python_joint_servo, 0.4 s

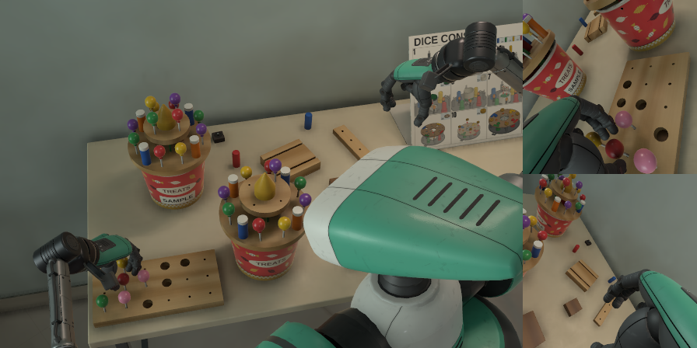R joints 154 88 -78 130 106 -108 44, 339 -301 358, -1 -1 -100, 100 1 -1, 53, tips 15 13 124, 24 80 125, 7 81 125, -10 40 66, -21 39 59. L joints 97 60 -84 86 116 -67 -57, 573 242 69, 0 0 -100, -24 97 0, 33, tips 15 -23 124, 23 -71 126, 6 -71 125, -10 -41 66, -21 -39 60. Torso joints 144. Base. Camera -137 486 1126, 51 -45 -73, -66 -75 0
right.servo_j([2.681, 1.530, -1.366, 2.260, 1.851, -1.883, 0.764])
right.gripper.move(0.053)
right.move_thumb(0.015, 0.013, 0.124)
right.move_index(0.024, 0.080, 0.125)
right.move_middle(0.007, 0.081, 0.125)
right.move_ring(-0.010, 0.040, 0.066)
right.move_little(-0.021, 0.039, 0.059)
left.servo_j([1.700, 1.056, -1.459, 1.503, 2.030, -1.169, -0.995])
left.gripper.move(0.033)
left.move_thumb(0.015, -0.023, 0.124)
left.move_index(0.023, -0.071, 0.126)
left.move_middle(0.006, -0.071, 0.125)
left.move_ring(-0.010, -0.041, 0.066)
left.move_little(-0.021, -0.039, 0.060)
torso.move(0.144)
base.move(0.000, 0.000, 0.000)

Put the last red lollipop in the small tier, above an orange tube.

right.move_thumb(0.015, 0.012, 0.124)
right.move_middle(0.007, 0.081, 0.126)
left.servo_j([1.698, 1.056, -1.458, 1.503, 2.029, -1.168, -0.996])
left.gripper.move(0.023)
left.move_thumb(0.015, -0.027, 0.124)
left.move_index(0.023, -0.065, 0.126)
left.move_middle(0.006, -0.066, 0.125)
left.move_ring(-0.010, -0.041, 0.065)
